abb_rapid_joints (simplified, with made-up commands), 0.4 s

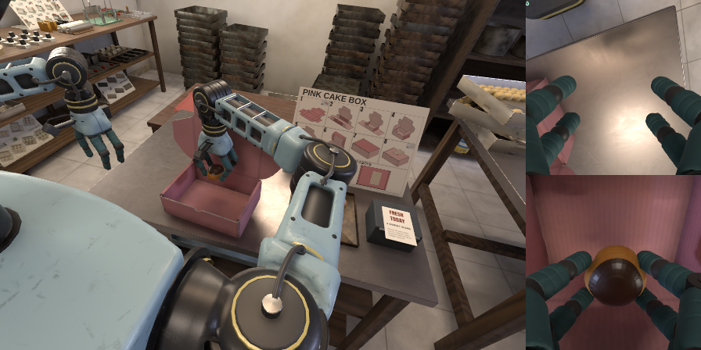R joints 84 13 -82 79 -98 94 159, 507 -5 974, 3 2 -100, 7 100 2, 36, tips 19 -25 131, 19 26 131, -19 26 131, -19 -26 131. L joints 87 68 -78 117 -87 99 120, 419 268 1019, 0 0 -100, 34 94 0, 62, tips 18 39 131, 19 -39 131, -19 -39 131, -19 39 131. Torso joints 705. Base. Camera -1 -233 1447, 74 14 -66, 25 -97 8
T_ROB_R: MoveAbsJ [84.0,13.4,-81.5,78.9,-98.5,93.9,158.9], v10, fine, tool0;
T_ROB_R: g_MoveTo 35.6;
T_ROB_R: Set_thumb [18.5,-25.5,131.4];
T_ROB_R: Set_index [18.6,26.3,131.4];
T_ROB_R: Set_middle [-18.6,26.1,131.3];
T_ROB_R: Set_ring [-18.6,-26.0,131.5];
T_ROB_L: MoveAbsJ [87.0,67.5,-77.8,117.3,-86.7,98.8,120.0], v10, fine, tool0;
T_ROB_L: g_MoveTo 61.5;
T_ROB_L: Set_thumb [18.5,39.0,131.2];
T_ROB_L: Set_index [18.6,-38.7,131.2];
T_ROB_L: Set_middle [-18.6,-39.0,131.1];
T_ROB_L: Set_ring [-18.6,38.6,131.0];
Set_torso [705.4];
Set_base [0.0,0.0,0.0];

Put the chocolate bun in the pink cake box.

T_ROB_R: MoveAbsJ [79.1,2.6,-85.7,63.6,-103.3,85.5,155.6], v200, fine, tool0;
T_ROB_R: g_MoveTo 34.6;
T_ROB_R: Set_thumb [18.5,-25.8,131.2];
T_ROB_R: Set_index [18.6,25.4,131.3];
T_ROB_R: Set_middle [-18.6,25.8,131.2];
T_ROB_R: Set_ring [-18.6,-25.1,131.4];
T_ROB_L: MoveAbsJ [87.0,67.5,-77.7,117.3,-86.7,98.8,120.1], v10, fine, tool0;
T_ROB_L: g_MoveTo 61.7;
T_ROB_L: Set_thumb [18.5,39.1,130.5];
T_ROB_L: Set_index [18.6,-39.6,130.5];
T_ROB_L: Set_middle [-18.6,-38.9,131.1];
T_ROB_L: Set_ring [-18.6,38.9,131.0];
Set_base [-0.1,0.2,0.0];
